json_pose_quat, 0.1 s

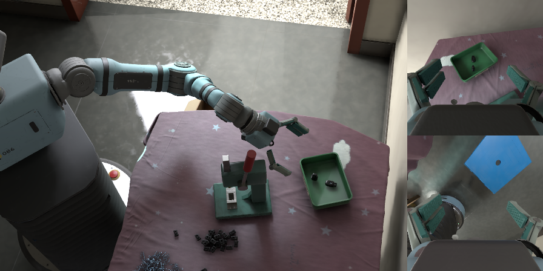R 521 -387 70, 0 0 -100, 0 -100 0, 120. L 499 609 146, 65 48 -59, 59 -81 0, 120. Camera 1072 126 1524, -48 19 -86, 52 85 -10
{"right": {"position": [0.521, -0.387, 0.070], "rotation": [0.000, -1.000, 0.000, 0.000], "gripper": 0.120}, "left": {"position": [0.499, 0.609, 0.146], "rotation": [0.141, -0.849, -0.277, -0.428], "gripper": 0.120}}

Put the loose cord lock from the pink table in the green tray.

{"done": true}
